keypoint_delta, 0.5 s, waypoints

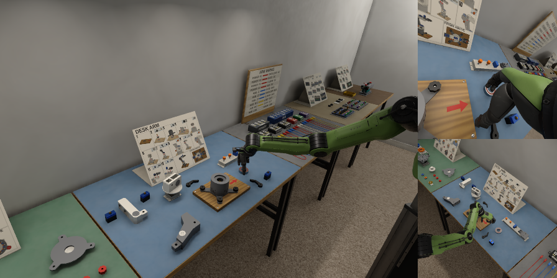R 218 732 1101, 4 100 -4, -6 5 100, 75, tips 15 2 125, 23 93 126, 6 92 125, -10 40 66. Base. Camera 826, 3 46 89, 100 -6 0

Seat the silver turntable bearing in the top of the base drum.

R535514534470505508513495515t500499500i500500500m500500500r500500500 B500500500
